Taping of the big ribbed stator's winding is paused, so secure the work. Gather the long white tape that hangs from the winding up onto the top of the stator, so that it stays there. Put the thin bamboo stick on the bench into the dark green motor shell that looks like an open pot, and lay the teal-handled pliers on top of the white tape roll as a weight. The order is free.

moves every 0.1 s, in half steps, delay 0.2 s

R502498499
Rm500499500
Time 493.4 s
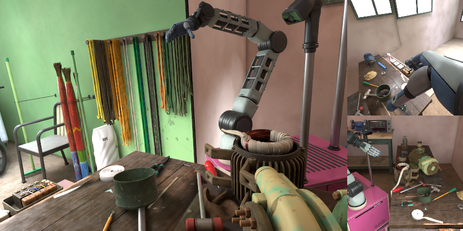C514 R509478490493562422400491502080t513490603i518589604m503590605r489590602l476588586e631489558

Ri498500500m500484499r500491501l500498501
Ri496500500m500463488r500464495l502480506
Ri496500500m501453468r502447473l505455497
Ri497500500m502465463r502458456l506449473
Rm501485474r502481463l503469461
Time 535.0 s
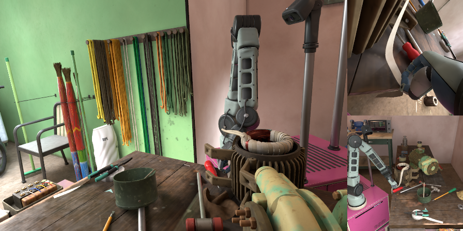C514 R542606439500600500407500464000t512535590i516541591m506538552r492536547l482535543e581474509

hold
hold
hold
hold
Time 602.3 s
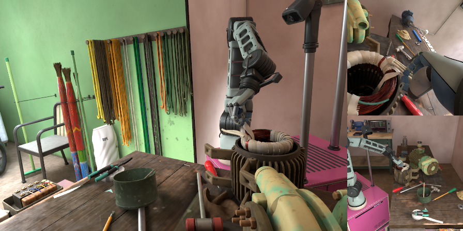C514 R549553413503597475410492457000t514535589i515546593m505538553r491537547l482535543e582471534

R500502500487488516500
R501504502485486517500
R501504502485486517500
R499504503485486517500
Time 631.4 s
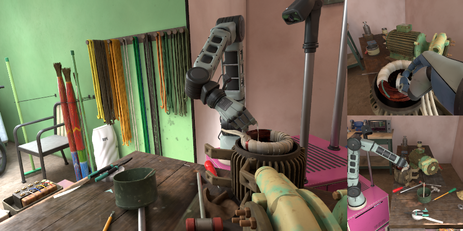C514 R555550407568573502510493401000t514533590i516544591m506538553r491535593l482535543e565473512

hold
hold
Rr501499498
hold
hold
Rr501498498
hold
Rr501498498
hold
hold
Rr501498498
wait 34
Rt496492504r501496497
hold
Rt496492504r501497497
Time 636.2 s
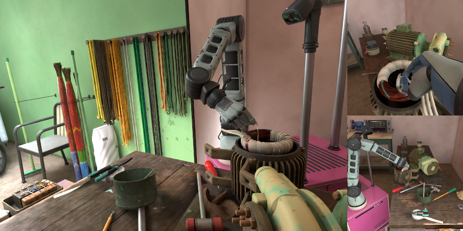C514 R555550407568573502510493401000t514533590i516544591m506538553r491533590l482535543e565473512

Rt497494504r500498498
Rt498495503i500499499r500499498
Rt498495503
Rt498495503r500500498
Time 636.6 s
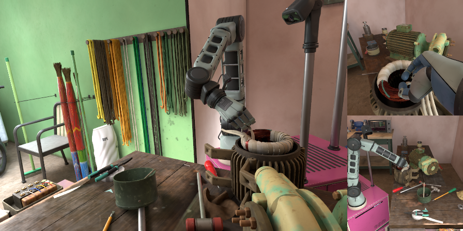C514 R555550407568573502510493401001t510524595i517538588m506538553r493529587l482535543e565473512

Rt498495503
Rt498494502r500500498
Rt498494502r500499498
Rt498494501r500499498
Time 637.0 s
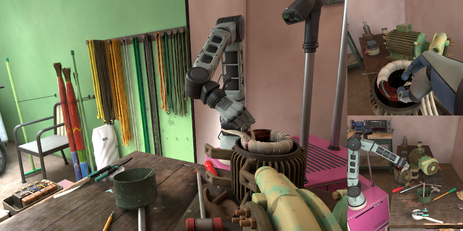C514 R555550407568573502510493401008t507517600i517538588m506538553r492529584l482535543e565473512

Rt498496501r500499498
Rt498497501
Rr500500498
Rt499499501
Rt499499501
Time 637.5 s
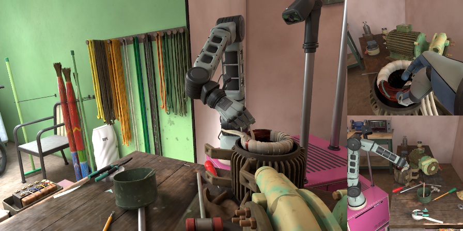C514 R555550407568573502510493401016t504509602i517538588m506538553r492528580l482535543e565473512

Rr500500499
Rt499499500
Rt499498500
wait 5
R502494499502502503500t500498500
R503490498503502508500
R504486499502502511500t500499500
R503484498503502512500
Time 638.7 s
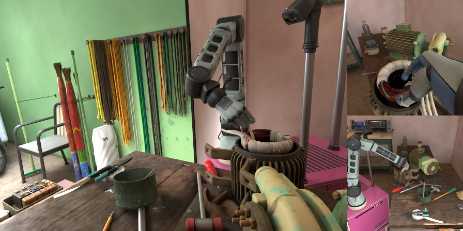C514 R555550407567574502509494401020t502505603i517538588m506538553r492528579l482535543e565473512

R505484497506500515500
R508488497507500517500t500501500
R508486497505502518500
R507486496506502520500
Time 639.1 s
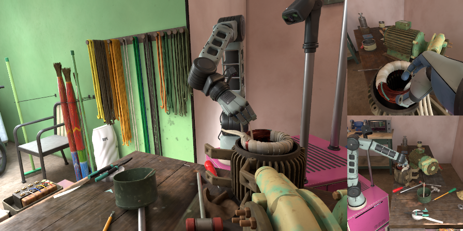C514 R555547407559580504509498400020t502505603i517538588m506538553r492528579l482535543e567473515

R508486497507502522500t500498500
R508486497507502522500
R507486496507502522500
R507486496507502522500
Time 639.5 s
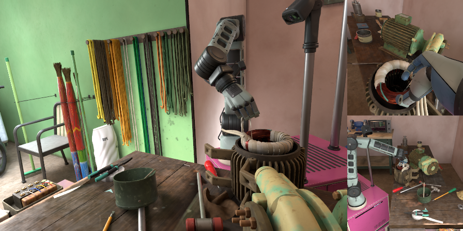C514 R556545406546588507507505400020t502505603i517538588m506538553r492528579l482535543e569472518

R509486496507502522500t500501500
R508488497508504519500
R506490498506502515500
R506494498503500512500t500498500
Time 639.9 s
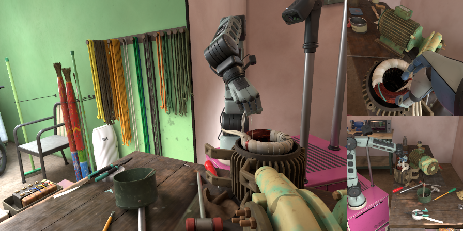C514 R557543405532594512504511401021t502504603i517538588m506538553r492528579l482535543e570472521

R504496499
Rt500499500
hold
hold
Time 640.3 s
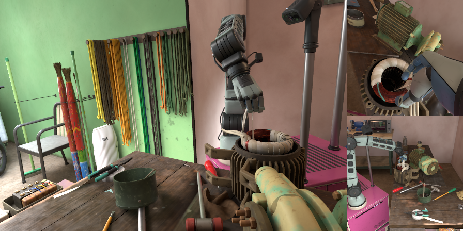C514 R557542405526596514503514401022t502503603i517538588m506538553r492528579l482535543e571472521

Rt500501500
hold
Rt498494499i501497497
Rt498488498
Rt498489498i501497497
Rt498492498i500497497
Rt499494499i501497497
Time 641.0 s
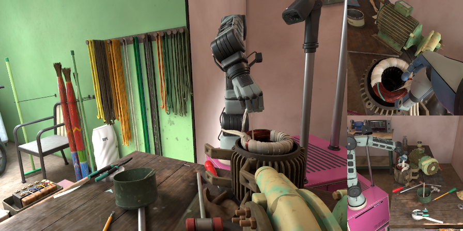C514 R557542405526596514503513401028t500496602i518536585m506538553r492528579l482535543e571472521

Rt499495499i500497497
Rt499495499i500497497
Rt499495498i500497496
Rt500495498
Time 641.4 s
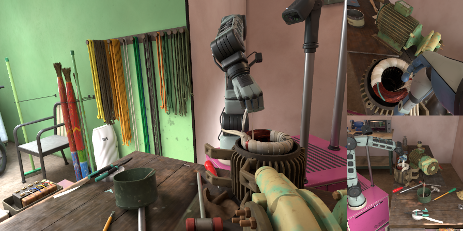C514 R557542405526596514503513401034t499488600i518532582m506538553r492528579l482535543e571472521

Rt500496498i500498497
Ri500498496
Ri500498496
Ri499498496
R501496502501500502500i499498496
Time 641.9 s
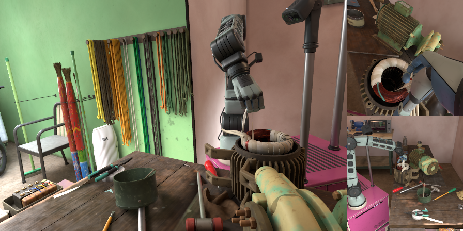C514 R557542405526596514503513401038t498482598i518528576m506538553r492528579l482535543e571472521

R501488502501498502500t500501500i499498496
R501478502499494503500i499499497
R501470502501492504500t500501501i499499498
R501466502501492504500t502501501i499500498
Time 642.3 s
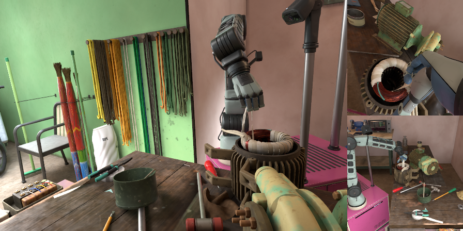C514 R557541405525596514503514401037t498482598i517526572m506538553r492528579l482535543e571472521

R501466502501490504500t500500501
R501466502501490504500t499499499
R501464502501492504500t499499499i500500498
R502466503501492504500t499497499
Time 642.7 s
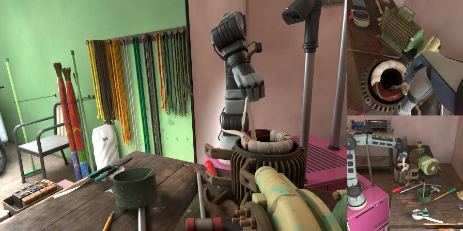C514 R557533405521596516510514402034t499485599i516526569m506538553r492528579l482535543e571472522

R502466503501490504500t500499500
R501466502501490504500t500499500i500501499
R501466502501490504500t499496498
R501466502501492504500i500501499
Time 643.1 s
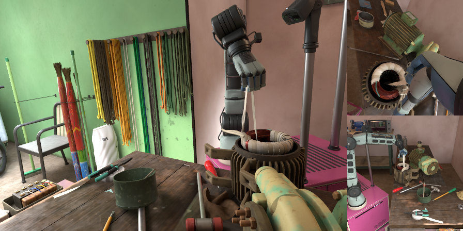C514 R557526406516597518516515402034t499485599i516526567m506538553r492528579l482535543e571472522

R501466502501492504500i500501498
R502466503501490504500
R502466503502490503500
R501468502501492502500i500500498
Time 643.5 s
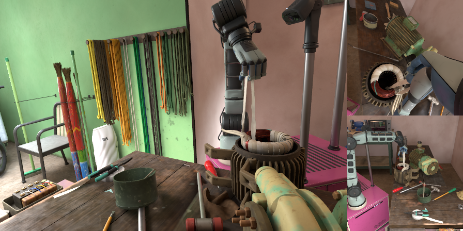C514 R556519406512597519522516404037t498482598i516527565m506538553r492528579l482535543e571472521

R501474502499494503500
R501482502499496503500i500501499
Ri500501499
hold
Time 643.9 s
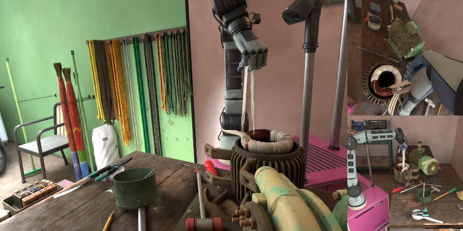C514 R556513407509598520527517405038t498482598i516527563m506538553r492528579l482535543e571472520

R501498502i500501499
Ri500501499
Ri500501499
Ri500501499
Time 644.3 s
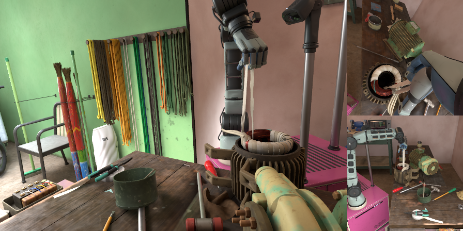C514 R556513407508598520527517405039t498482597i516529562m506538553r492528579l482535543e571472520

Ri500501499
Ri500500499
Ri500500499
Ri500500499
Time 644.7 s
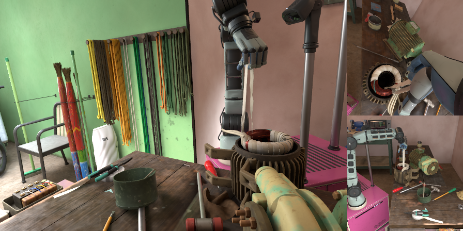C514 R556513407508598520527517405039t498482597i516530560m506538553r492528579l482535543e571472520

hold
Ri500501499
hold
R503496501500504500500i500501499
R500492500500512500500
R499490498501520502500i500501499
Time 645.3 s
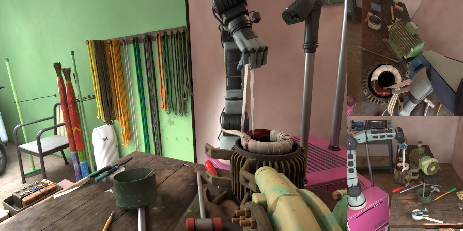C514 R556513407508598520527517405040t498482597i516531559m506538553r492528579l482535543e571472520

R499488498501526502500
R497484499501528502500
R497484499501530502500
R497484499501530502500
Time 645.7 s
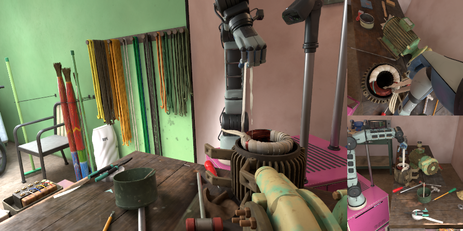C514 R556511406511597520514518403040t498481597i516532558m506538553r492528579l482535543e571472521

R497484499501530502500
R499484498501530502500
R499486498501530502500
R497486499503530501500
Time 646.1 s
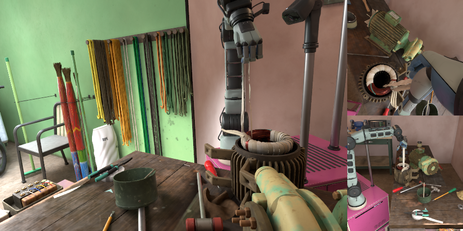C514 R555508406514597518491519402040t498481597i516532558m506538553r492528579l482535543e572472523

R497486499503530501500
R499484498501530502500
R500484500501530502500
R497486499501530502500
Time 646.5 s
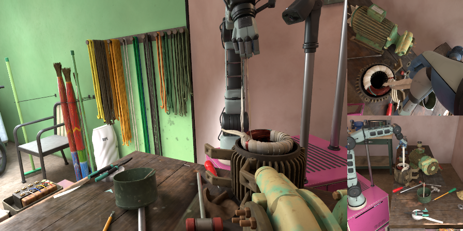C514 R554505405517597516469520407040t498481597i516532558m506538553r492528579l482535543e572472523

R497486499501530502500
R499486498501530502500
R499486498501530502500
R497484499503530501500
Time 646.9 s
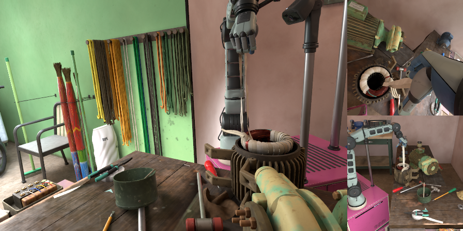C514 R553502405520597512449521417040t498481597i516532558m506538553r492528579l482535543e573472523

R498484501503530501500
R499486498502530503500
R499486498502530503500
R497486499501530502500
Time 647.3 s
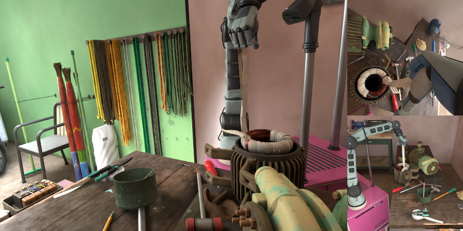C514 R552499405522597509431522431040t498481597i516532558m506538553r492528579l482535543e573472521

R498484501501530502500
R500484500503530501500
R499486498503530501500
R499486498501530502500
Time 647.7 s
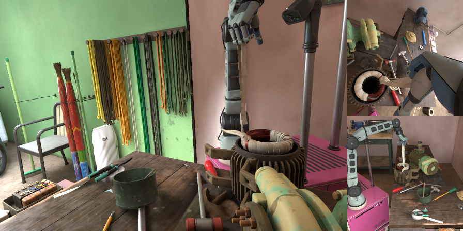C514 R552496404522598505417521449040t498481597i516532558m506538553r492528579l482535543e572472517

R497484499501530502500
R498486501501528502500e506504477
R500490500503522501500
R503492501501514502500
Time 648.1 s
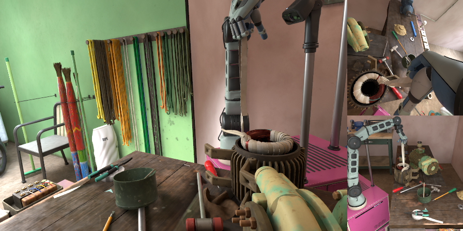C514 R551493404522598501408521466040t498481597i516532558m506538553r492528579l482535543e572473513

hold
hold
hold
hold
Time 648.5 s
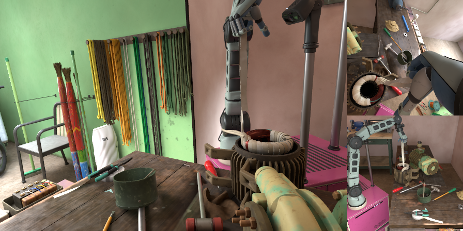C514 R550492403521598499404520480040t498481597i516532558m506538553r492528579l482535543e573473510

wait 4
R501502509502500499500
R501506516
R501508523503500501500
R501508526506498501500
R500512529506498501500
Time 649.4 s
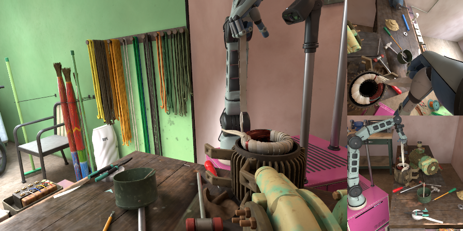C514 R550493405522598500404521480040t498481597i516532558m506538553r492528579l482535543e573473512

R501514526
R501516526503500501500
R500520524
R500522522503500501500
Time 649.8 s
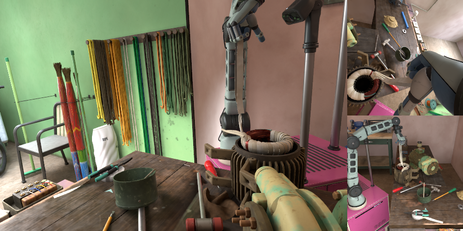C514 R550495411521598503404521480040t498481597i516532558m506538553r492528579l482535543e573472517

R501524519
R500526517
R500526514
R502528506
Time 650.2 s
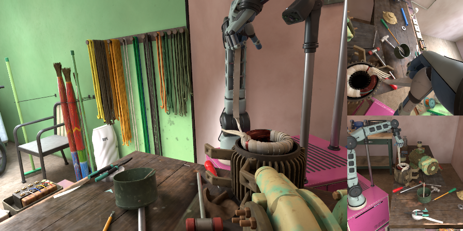C514 R550501415521598505404521480040t498481597i516532558m506538553r492528579l482535543e573472522

R502528499
R502524496
R502518496
R502508499
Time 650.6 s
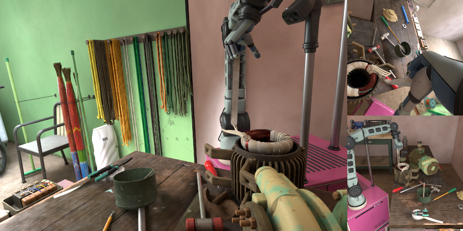C514 R550507417521598505404521480040t498481597i516532558m506538553r492528579l482535543e574471525

hold
hold
hold
hold
